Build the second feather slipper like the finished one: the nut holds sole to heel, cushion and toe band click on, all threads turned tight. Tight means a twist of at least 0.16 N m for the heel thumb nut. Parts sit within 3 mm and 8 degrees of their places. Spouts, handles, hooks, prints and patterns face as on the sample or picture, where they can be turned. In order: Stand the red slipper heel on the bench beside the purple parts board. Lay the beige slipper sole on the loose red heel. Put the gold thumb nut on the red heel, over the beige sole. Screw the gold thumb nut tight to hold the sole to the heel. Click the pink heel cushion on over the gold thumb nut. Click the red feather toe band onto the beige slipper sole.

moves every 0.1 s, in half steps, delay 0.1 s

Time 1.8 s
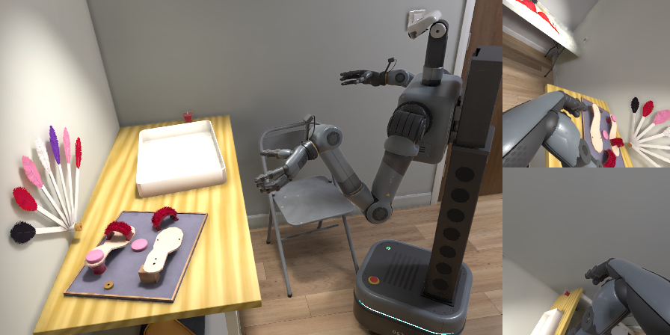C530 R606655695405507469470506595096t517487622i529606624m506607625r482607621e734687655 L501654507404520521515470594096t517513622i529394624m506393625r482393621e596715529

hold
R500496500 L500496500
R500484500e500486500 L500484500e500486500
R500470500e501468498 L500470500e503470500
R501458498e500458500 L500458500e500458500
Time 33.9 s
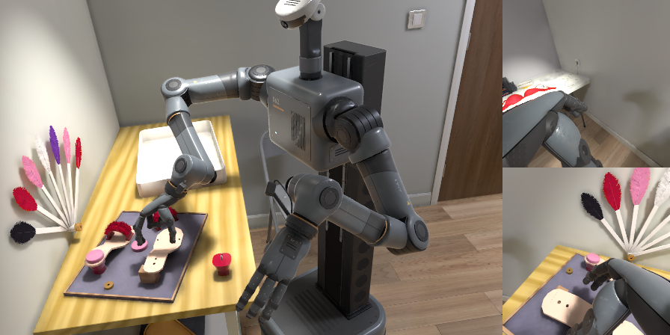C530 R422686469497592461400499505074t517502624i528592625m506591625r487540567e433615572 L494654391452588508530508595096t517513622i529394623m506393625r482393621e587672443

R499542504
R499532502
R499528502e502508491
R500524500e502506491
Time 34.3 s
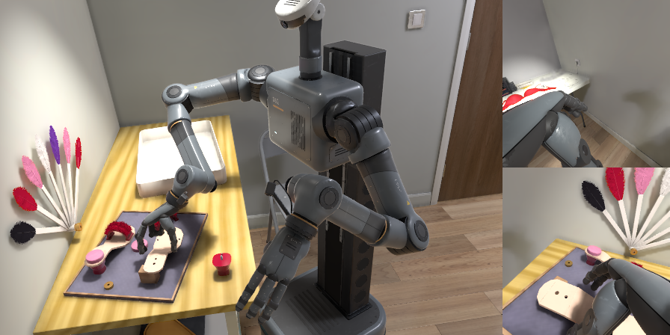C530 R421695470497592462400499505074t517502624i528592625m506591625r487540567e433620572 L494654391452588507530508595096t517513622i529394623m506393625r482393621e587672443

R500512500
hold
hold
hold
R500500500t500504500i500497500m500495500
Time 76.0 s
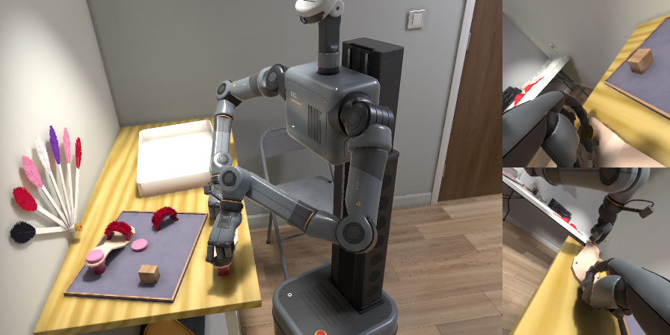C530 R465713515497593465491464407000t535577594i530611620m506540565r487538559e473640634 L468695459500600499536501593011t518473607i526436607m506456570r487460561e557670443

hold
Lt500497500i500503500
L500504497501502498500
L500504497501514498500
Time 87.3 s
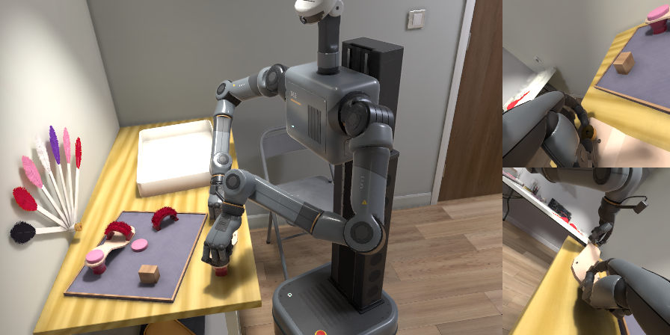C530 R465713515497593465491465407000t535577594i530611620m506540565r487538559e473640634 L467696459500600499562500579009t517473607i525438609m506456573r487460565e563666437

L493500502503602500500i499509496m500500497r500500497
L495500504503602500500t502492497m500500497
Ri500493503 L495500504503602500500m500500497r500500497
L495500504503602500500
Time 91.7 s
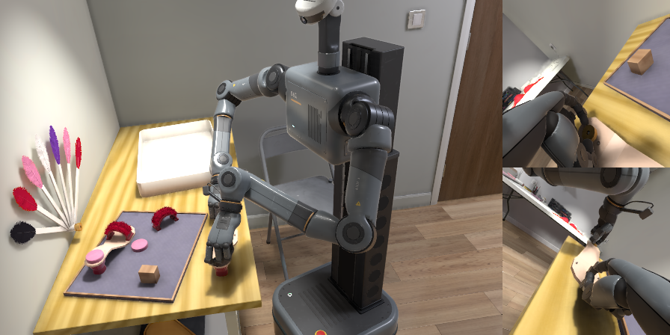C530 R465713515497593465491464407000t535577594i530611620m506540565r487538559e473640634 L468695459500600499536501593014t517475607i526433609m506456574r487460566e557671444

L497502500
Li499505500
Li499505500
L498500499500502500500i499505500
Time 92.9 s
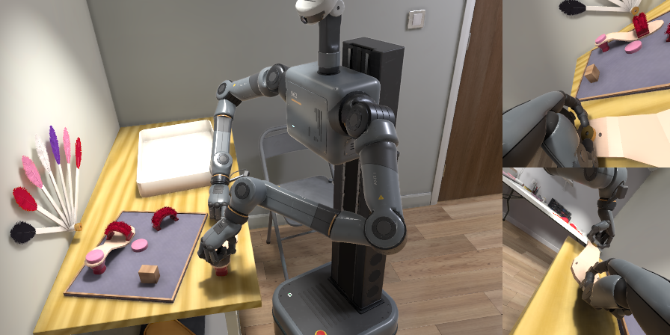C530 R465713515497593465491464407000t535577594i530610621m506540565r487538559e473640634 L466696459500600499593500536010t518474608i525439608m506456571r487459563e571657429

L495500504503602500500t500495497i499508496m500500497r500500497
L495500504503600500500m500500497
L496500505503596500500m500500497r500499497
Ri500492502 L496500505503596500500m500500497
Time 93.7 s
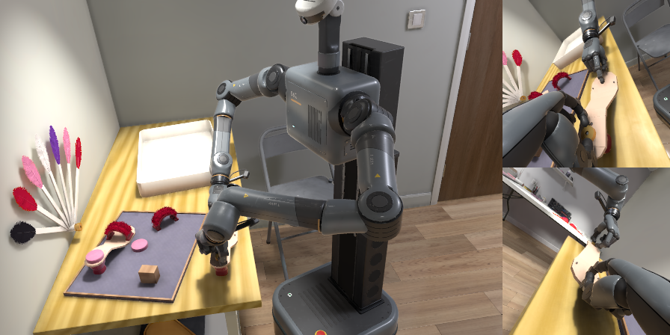C530 R465713515497593465491464407000t535577594i530610620m506540565r487538559e473640634 L465696461500600499541499409009t517473608i525438609m506456564r487458557e559638420

L504496508501602498500
L502496507501602498500
L504498505500602497500
R499508504i500493502 L504496505500580497500t500498499i500504498
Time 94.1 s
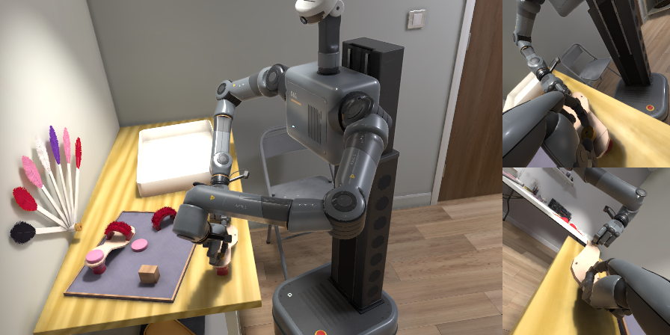C530 R465713515497593465491464407000t535577594i529609621m506540565r487538559e473640634 L466696462499600500467500406009t517473608i525438609m506455564r486458557e542639426

L502496504500538497500t500501500i500501500
L502496501i500499500
Lt500502500i500498500
Ri500493503 L498498499500476500500t500503500i500497500e513494490
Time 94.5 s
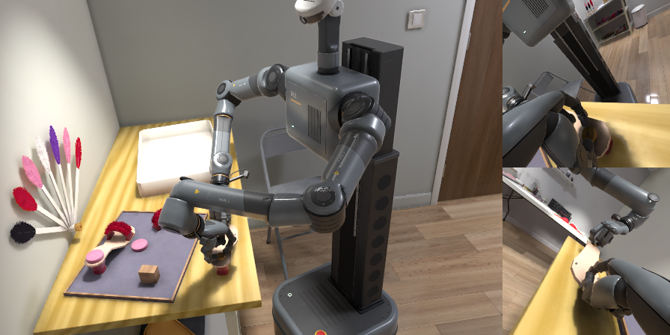C530 R465713515497593465491464407000t535577594i529609620m506540565r487538559e473640634 L467696462500600500435500424010t517473608i525438609m506455564r486458557e534639430

L496500499500436500500t500504500i501494500m500500502r500501502
L494502498497408500500t500508501i501490500m500501505r500501505
R499508502i500493502 L496502495500400500500t500505500m500502507r500502506
Ri500494502 L496500495500398500500m500501507r500501506
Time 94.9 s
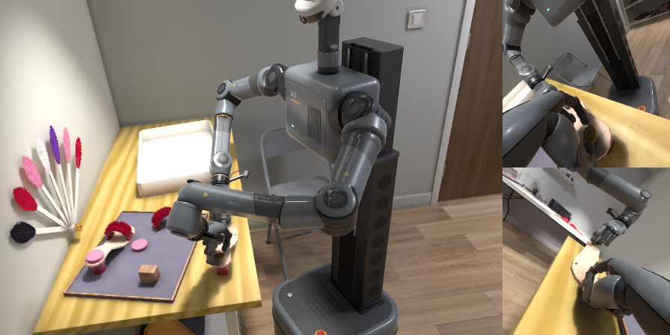C530 R465713515497593465491464407000t535577594i529609621m506540565r487538559e473640634 L466696462500600499472499404018t517478608i526432609m506455566r487459559e542639426

L495502494499398502500m500500506r500501505
Ri500495502 L495502494499398502500e584484476
Ri500495502 L498502493499398502500r500500502e577480481
Ri500495502 L499504494499400502500m500500501r500500501e569504495
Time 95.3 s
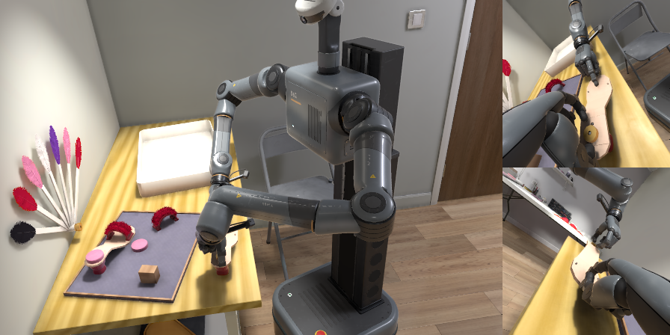C530 R465713515497593465491464407000t535577594i529609621m506540565r487538559e473640634 L465695461501600499547499411023t517481608i526427609m506456574r487460565e560638420

Ri500495502 L501504496500402503500m500500501e563538510
L502502497500402503500
L502502497498400503500e529564527
L502502497496398502500
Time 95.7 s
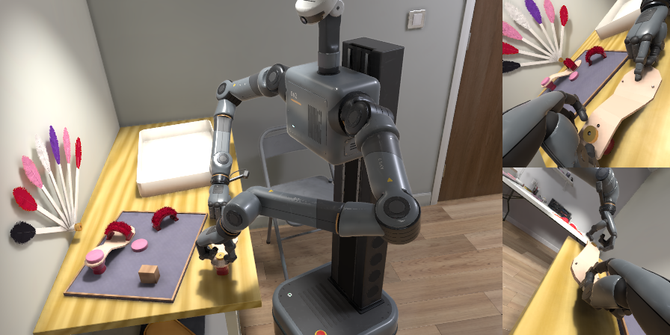C530 R465713515497593465491464407000t535577594i529610621m506540565r487538559e473640634 L465696460501600500594499467023t517481608i526427609m506456575r487460566e573643421

Ri500495501 L502502497498398503500
L504500495498398503500t500497500i500502500
L505502496497396500500t500497499i500503499m500500499
L506502499497396500500t500498500i500502500m500499500
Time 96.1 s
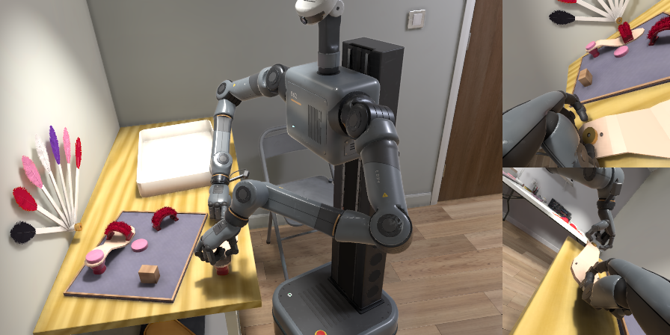C530 R465713515497593465491464407000t535577594i529610621m506540565r487538559e473640634 L466695459500600501591500542023t517481608i526427609m506456575r487460566e571659430

Ri500495502 L504502501497398500500i500501500m500499500
Ri500495502 L503502502497418500500t501497499i500503499m500500499r500500499
Ri500495502 L503500502496458499500m500501497r500500498e464514528
Ri500495502 L500500500498486499500t501497499i500504499m500500497r500500497
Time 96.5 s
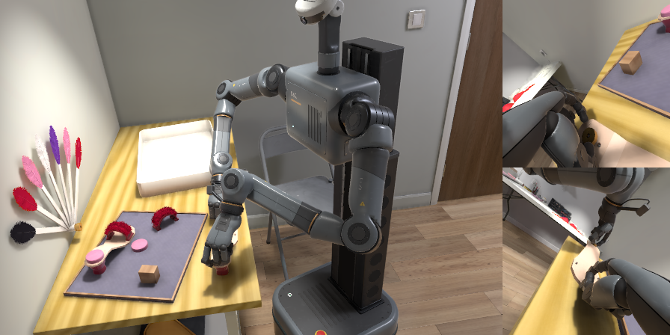C530 R465713515497593465491465407000t535577594i530610620m506540565r487538559e473640634 L467696459499600501541500591019t517478607i526429609m506456575r487460566e558671443

Lt500497500m500500497r500500497
Lt500497500i500503500m500500497
Lt500500501i500498501m500500503r500500503
Lt500501501
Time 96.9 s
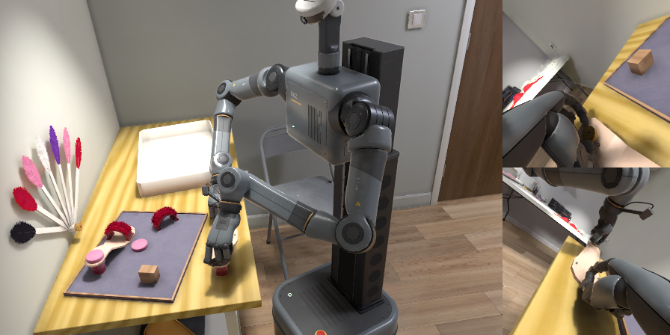C530 R465713515497594465491465407000t535577594i530610620m506540565r487538559e473640634 L467696459499600500536500593014t517476607i526433608m506456571r487460563e556671444

L500502500i500503501
Ri500494502 L499502502500502500500t500501500m500500502
Ri500494502
Ri500494502 Li500505500
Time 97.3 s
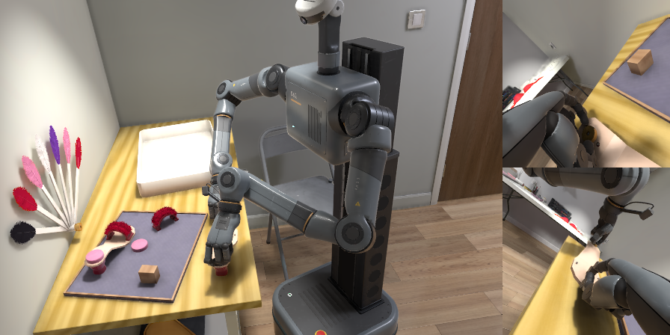C530 R465713515497594465491465407000t535577594i530610620m506540565r487538559e473640634 L467696459500600500536500593014t517476608i526435609m506456574r487460566e556671444

Li500505500
L500502500500502500500i500505500
Lt500498500i500501499
Lt500496499i500502498m500500498r500500498
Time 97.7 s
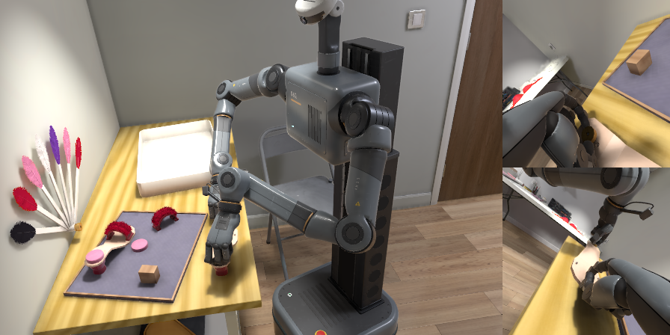C530 R465713515497594465491465407000t535577594i530610620m506540565r487538559e473640634 L467696459499600500537500593012t517477608i525440609m506456575r487460566e556671444

L497500500501520498500t501495499i500503498m500500497r500500497
L496500499501560498500
L494502498500590500500t500497499m500500497r500500497e564452438
L494502498501600498500i500506498m500500497r500500497
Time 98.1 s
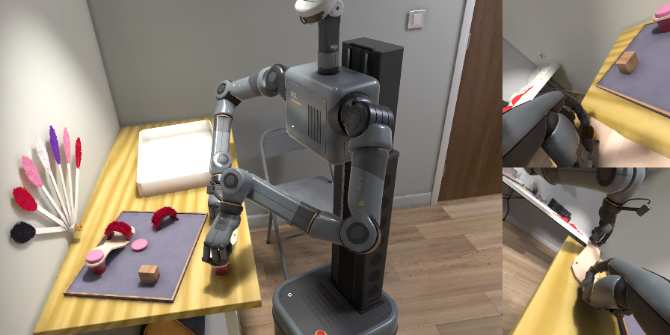C530 R465713515497593465491464407000t535577594i530610620m506540565r487538559e473640634 L466696459500600500556500583010t518474608i525439609m506456573r487460564e561668440

L494502501501602498500t500496498i500507497m500500497
L493502502503602500500t500495498m500500497r500500497
L495502504503602500500i499508496m500500497e529424452
L496502505503602500500t501494497i499509496m500500497r500499497
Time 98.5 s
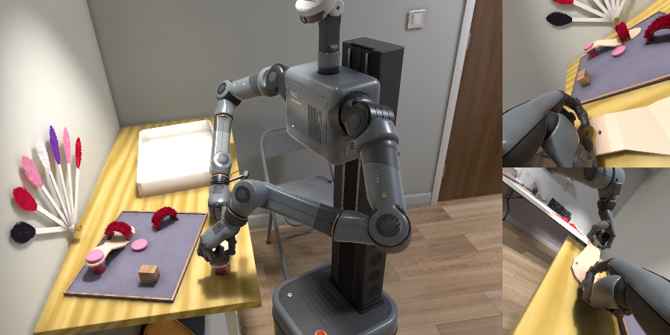C530 R465713515497594465491465407000t535577594i530610620m506540565r487538559e473640634 L465696459501600499598500521010t517473608i525439609m506456569r487460561e573655428

L496500505504600498500t501493497m500500497
L498500506504598498500m500500497r500499498
L499500504503596500500r500499499
Ri500495503 L501500506503598500500
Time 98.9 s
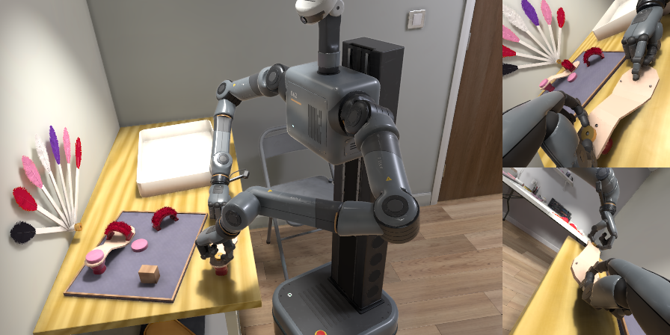C530 R465713515497593465491465407000t535577594i530610620m506540565r487538559e473640634 L465696460501600499585499448009t516473608i525439609m506456565r487459558e570639420

L501498508503600500500t502493496m500499499r500499499
L501498508503602500500
Ri500493502 L502498507501602498500
Ri500492502 L504498508501602498500
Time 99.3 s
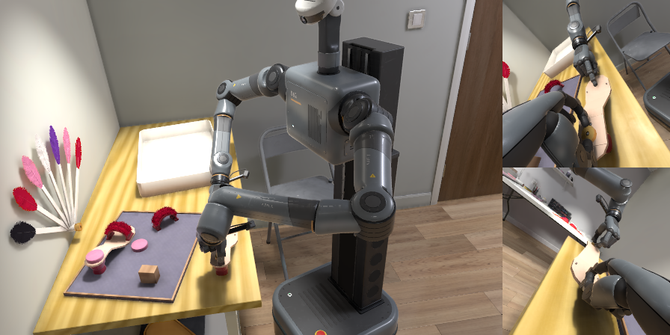C530 R465712515497593465491464407000t535577594i529610622m506540565r487538559e473640634 L465696461499600499527500404010t517473608i525439610m506455564r486458557e556638421

L505496506501602498500
R498508503i500495501 L506498505500602497500
Ri500497501 L505498504500586497500t500496498i499506497
Ri500497501 L500496503498546499500t500499500i500501500
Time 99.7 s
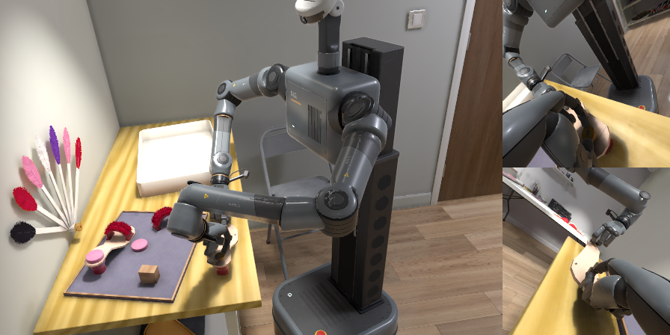C530 R465712515497593464491464407000t535577594i529608621m506540565r487538559e473640634 L466696462499600501452500412010t518473608i525439610m506455564r486458556e538639428

L500496500498514499500t500501500i500499500
Ri500496501 Lt500502500i500498500
Ri500496501 L500500500498484499500t500503500i500497500
Ri500496501 L497502500498444499500t500503500i500496500m500500501r500500501e537500478
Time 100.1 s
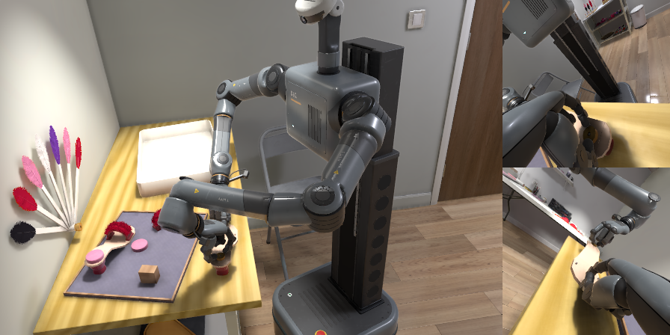C530 R465713515497594465491465407000t535577594i530610621m506540565r487538559e473640634 L466695463500600501435500424011t517474608i525438610m506455564r486458556e534638430

L495502496497412500500t500508499i501490499m500501505r500501505
R500506500 L496500495499400502500i501490499m500502507
L496500495500398500500t500503499i501493499m500501508r500501505
R499508502 L496502495500398500500m500500506r500501505
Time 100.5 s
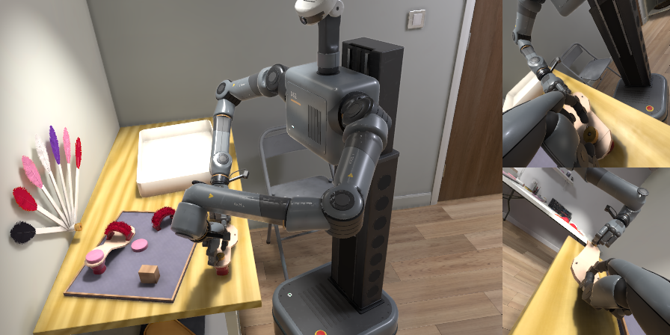C530 R465713515497594465491465407000t535577594i530610620m506540565r487538559e473639634 L465696462500600499486499401022t517481608i526429609m506456568r487459560e545639424

L496502495499398502500t500499500m500499504r500501505
Ri500495502 L498502493499398502500
Ri500495502 L499504494499398502500
L501504496499400502500m500500501r500500501e564526505
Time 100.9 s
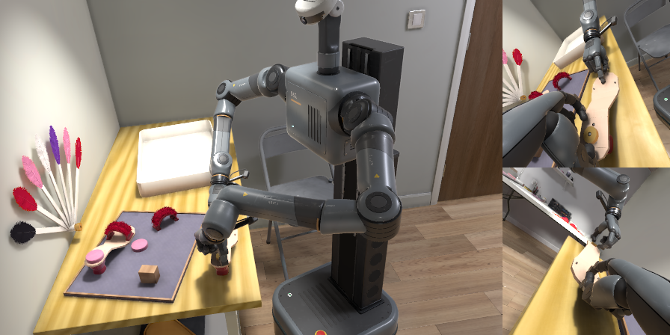C530 R465713515497594465491465407000t535577594i530610620m506540565r487538559e473640634 L465696461501600499559499419023t517481607i526426609m506456574r487460566e563638420

Ri500495502 L501502498499402504500
Ri500495502 L502502497498400503500e535564527
Ri500495502 L502500497498400503500
Ri500495502 L502500497498398503500
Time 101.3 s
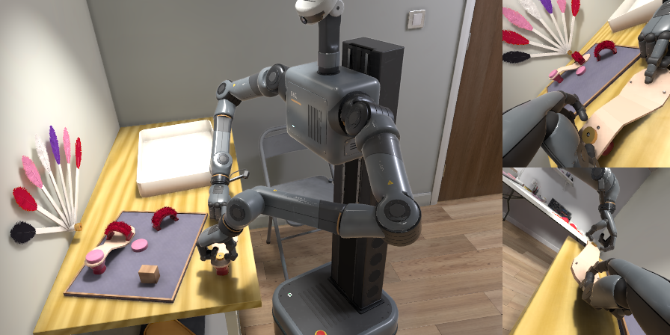C530 R465713515497593465491465407000t535577594i530610620m506540565r487538559e473640634 L465696460501600500598499481023t517481607i526426609m506456575r487460567e573646423

Ri500495502 L504500495498396503500t500496500i500504500
Ri500495502 L504502498498396503500t500498500i500502500
Ri500495502 L504502498497398500500t499500500i500501500
Ri500495502 L506500499497398500500t500501500i500501500
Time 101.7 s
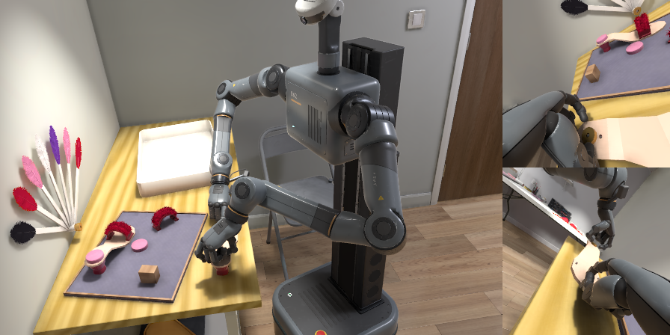C530 R465713515497593465491464407000t535577594i530610621m506540565r487538559e473640634 L466696459500600501583500555020t517479608i526429609m506456575r487460567e569662433

Ri500495502 L504500501497410500500t500498499i500504499m500500499r500500499e434540561
Ri500495502 L503500502497448500500t500498500i500502500m500500501r500500501
Ri500495502 Lt500498500i500502500m500500499r500500499
Ri500495502 L501502498498498499500t501495499i500504499m500500497r500500498
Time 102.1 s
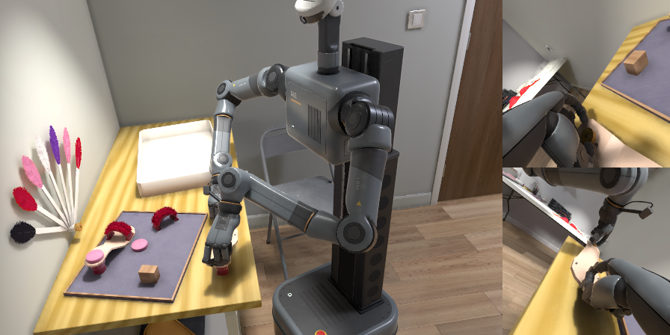C530 R465713515497593465491464407000t535577594i530610621m506540565r487538559e473640634 L467696459499600500538500593018t517478607i526431608m506456574r487460566e557671444

Ri500495502 Lt500501500i500500501m500500499r500500499
Ri500495502 Li500503500m500500501r500500501
Ri500495502 L502500501i500504501
Ri500495502 L504502501
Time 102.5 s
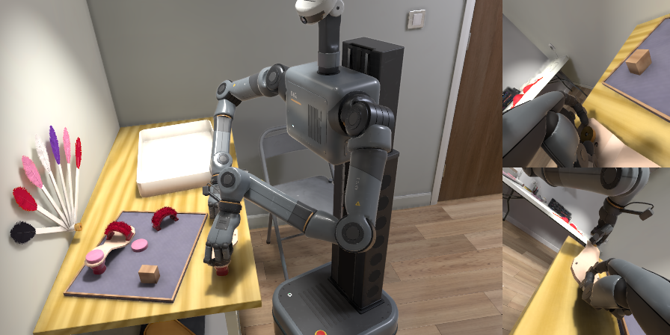C530 R465713515497593465491464407000t535577594i530610621m506540565r487538559e473640634 L467696459500600500537500593017t517478607i526433609m506456574r487460566e556671444

Li500505500
Ri500496501 L501502498500502500500i500503500
Ri500496501 Lt500498500i500502499r500500499
Ri500496501 L500500500501502498500t501495499i500504498m500500497r500500497
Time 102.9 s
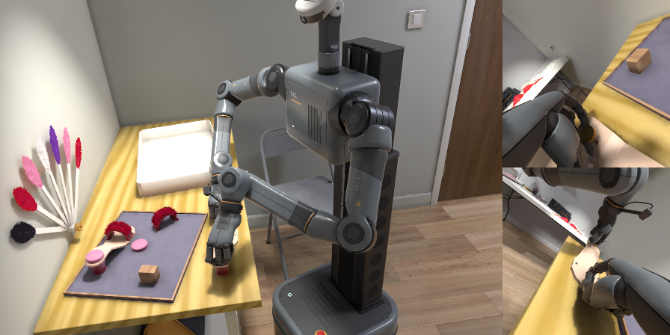C530 R465713515497593465491464407000t535577594i530610621m506540565r487538559e473640634 L468696459500600500537501593015t517479607i525438609m506456575r487460567e557671444

Ri500495502 Lt501492498i500506496
Ri500495502 L497500500500514500500t501493498m500500497r500500497
Ri500495502 L496500499500552500500t500493498i499508497m500500497r500500497
L494502498501588498500t500497499i499506498m500500497r500500497e563454437
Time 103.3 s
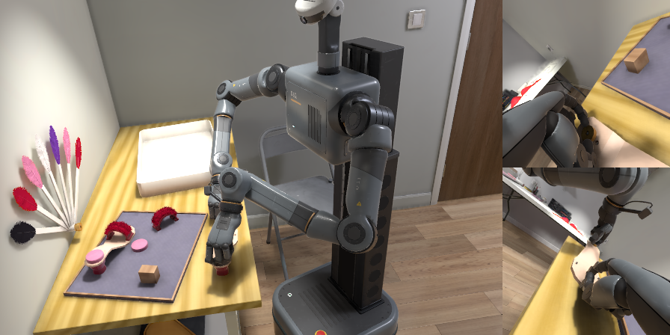C530 R465713515497593465491464407000t535577594i530611620m506540565r487538559e473640634 L468696459500600500542500591011t517474607i525438608m506456572r487460564e558670443

L494502498503602500500m500500497r500500497
Ri500494502 L494502501503604500500t501497499i499508497m500500497r500500497
L493502502503604500500t501496498m500500497
Ri500495502 L495502504503604500500t501495498i499509496m500500497r500499497e527422451
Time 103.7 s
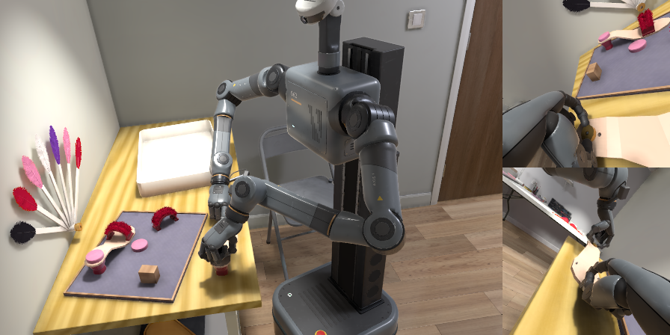C530 R465713515497593465491465407000t535577594i530610621m506540565r487538559e473640634 L466696459500600499591500541010t517473608i525438609m506456568r487460560e571659430

L496502505503604500500t502494497i499510495m500500497
L496502505503602500500
L496500505504600498500m500499498r500499499
L496500505502598497500i499509496
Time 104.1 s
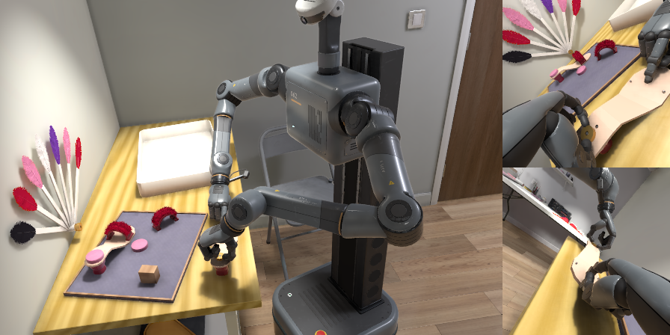C530 R465713515497593465491464407000t535577594i530610621m506540565r487538559e473640634 L466696460500600499593500464009t515473608i525438609m506456565r487459557e573642421

L498500506503600500500
L501498508504594501500t502496499i499507497
L500496507503556500500t501499499i500502499
Ri500495501 L501496506501518498500t500501500i500499500
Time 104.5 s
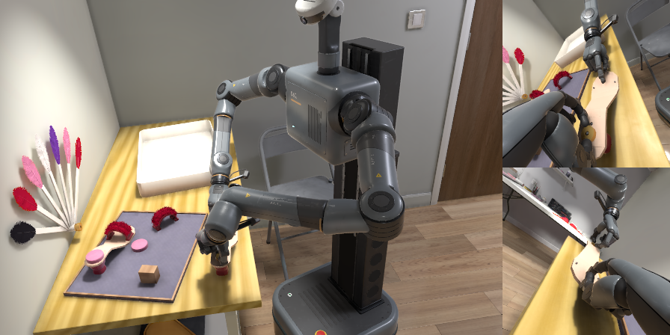C530 R465713515497593465491464407000t535577594i530610621m506540565r487538559e473640634 L465696461499600500545500411010t516473608i525438609m506455564r487458557e561638420

L502498504t500501499i500498500
Ri500495501 L500498503500490500500t500502500i500497500
L498502499498452499500t500503500i500497500
Ri500494502 L499504494498414499500t501506500i501492500m500501503r500501502
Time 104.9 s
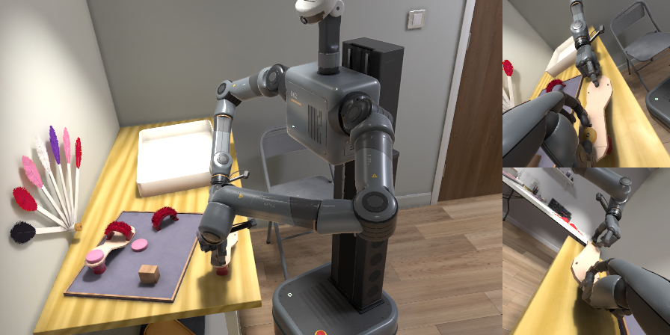C530 R465713515497593465491465407000t535577594i530610620m506540565r487538559e473640634 L465696461500600500541500409013t516475608i525437609m506455563r487458557e560638420

Ri500493502 L502504494497400500500t501509500i501491500m500500506r500501505e568524503
L504502495499400502500t501505499m500500506r500501505e558550516
L501502496499398502500t501501499m500500506r500501506
Ri500494503 L501502496498396503500m500501505r500501505
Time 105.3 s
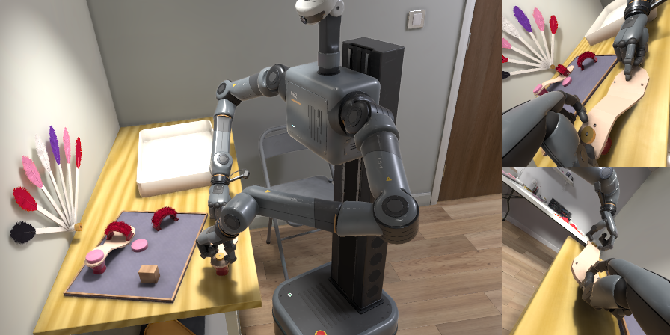C530 R465713515497594465491465407000t535577594i530610620m506540565r487538559e473640634 L466696460501600500590499456025t516483608i526428609m506455569r487459561e572642421

L502500497498396503500m500501505r500501504
Ri500494503 L505500496496394502500t501498500i500503499r500500503
L505500496496394502500t500499500i500502499
L505502496496394502500t500497500i499504499m500500499r500499500
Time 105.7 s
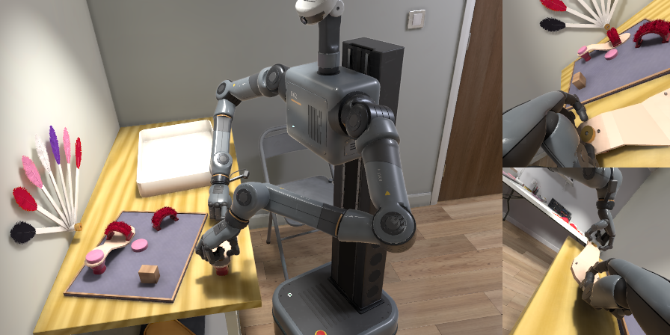C530 R465713515497593465491465407000t535577594i530610621m506540565r487538559e473640634 L466696460500600501595499531023t517481607i526427609m506456574r487460566e572657429

L504502498497394500500t500496500i500502500m500500501r500500501
L504500501497402500500t500498500i500502500m500500499r500500499
L503500502497438500500m500500501r500500501
Li500502500r500500499
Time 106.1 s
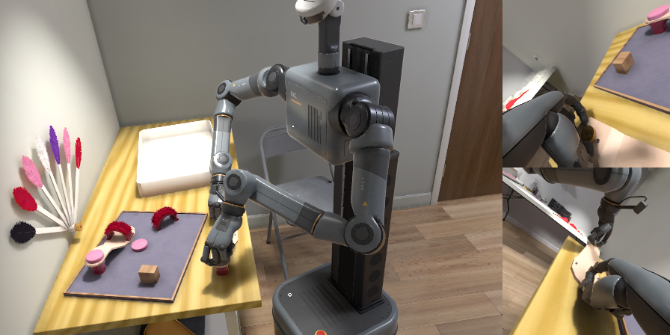C530 R465713515497593465491464407000t535577594i530610621m506540565r487538559e473640634 L467696459499600501546499589018t517478607i526431609m506456575r487460567e559671442

Ri500493502 L501500498498496499500t500496499i499505499m500500498r500500498
Ri500493502 Lt500499500i500501500m500499500r500501500
Lt500498501i500501501m500500501r500500501
Ri500494502 L498502499t500497501i500504501m500500501
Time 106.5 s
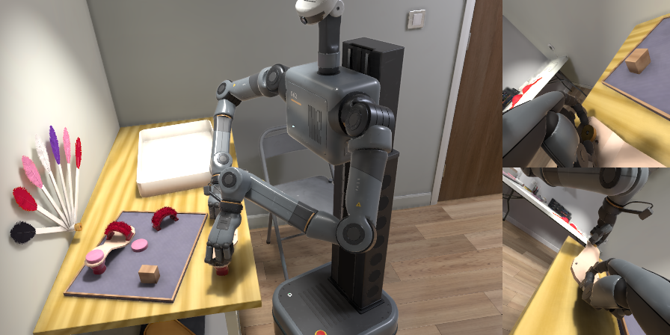C530 R465713515497593465491464407000t535577594i529610621m506540565r487538559e473640634 L468696460500600500537500593014t517476607i526434608m506456574r487460565e557672445

Ri500494502 L500502497t500496500
Ri500494502 Lt500500499i500505500
Ri500494502 L500502497500502500500i500501500
Ri500494502 Lt501492497i500507496m500500499r500500498
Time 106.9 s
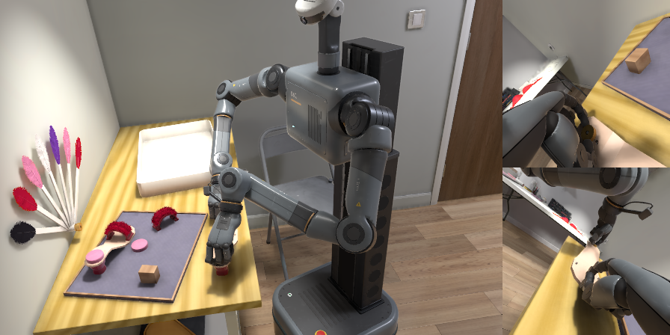C530 R465713515497593465491464407000t535577594i530610621m506540565r487538559e473640634 L468696460500600500537500593012t517475608i525437609m506456575r487460567e557672445

Ri500494502 L498500499500506500500t502482494i499514491m500500497r500500497
Ri500494502 L497500498500536500500t503476491i499519488
Ri500494502 L494500498501566498500m500500497r500500497e547464451
L497500498501580498500t505478490i498520487m500500497r500500497
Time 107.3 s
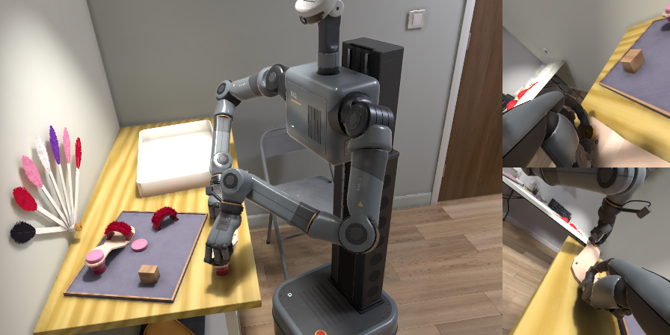C530 R465713515497593465491464407000t535577594i530610620m506540565r487538559e473640634 L467696459500600500549500587009t515473607i525439608m506456572r487460564e560670442

L496502499503582500500t506478490m500500497
L494502501503582500500m500500497r500500497
L494502501502578501500m500500497e540448457
L497506500502548501500
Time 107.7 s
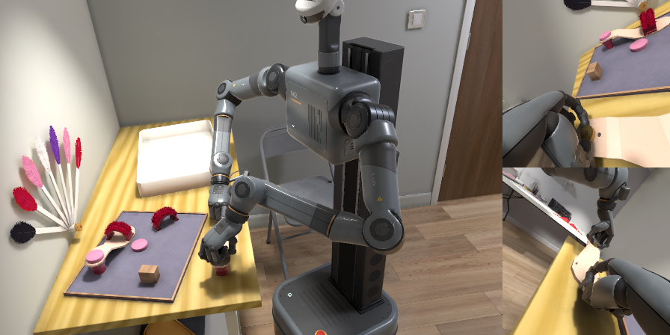C530 R465713515497593465491465407000t535577594i530610620m506540565r487538559e473640634 L466696459500600500590500544008t514472608i525438609m506456569r487460561e571660431

L498512499500518500500m500500497r500499497
hold
L500512500
Ri500494503 Lm500499498r500499499
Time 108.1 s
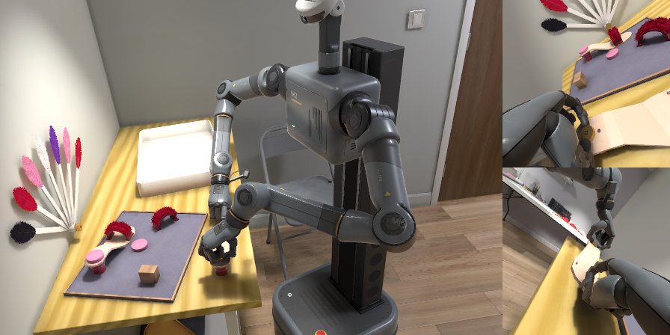C530 R465713515496593465491465407000t535577594i530610620m506540565r487538559e473640634 L466696459499600499597501523008t514472607i525438609m506456566r487459558e574656428

hold
hold
R504510501503500500500i500495502
R511510498i500495502
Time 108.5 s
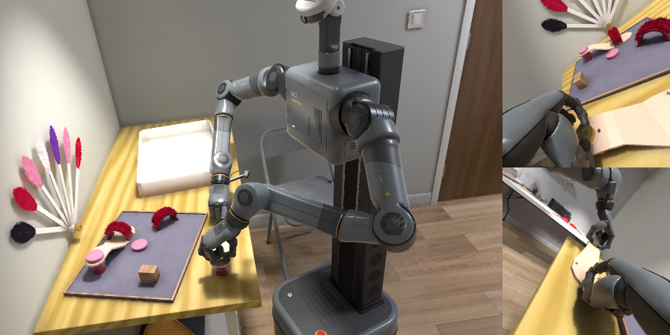C530 R465713515496593465491464407000t535577594i530610621m506540565r487538559e473640634 L466696459499600499597501523008t514472607i525438609m506455564r487458557e574656428

R517508498501500498500i500495502 Lt508478489r500499499
R516508499i500495501
R510508500i500495501
Ri500495501
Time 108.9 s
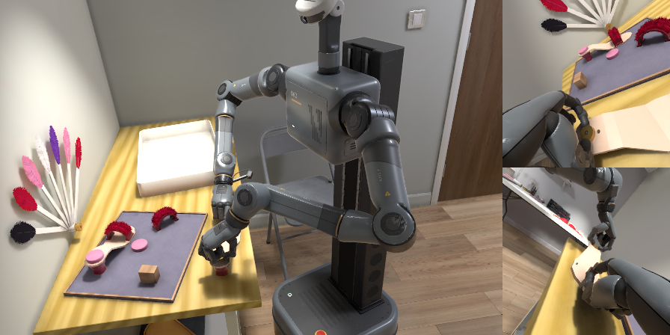C530 R468713515497593464490463407000t535577594i529610621m506540565r487538559e473640634 L466696459499600499597501523009t514472607i525438609m506455564r486457556e574656428

R499508502i500494502
Ri500494502
R497508500i500494502
Ri500494502
Ri500494502
Ri500494502
Ri500494502 Lt508478489i498522486
Ri500494502 L500516500
Ri500494502 L500518500501504498500t508477488i498522485
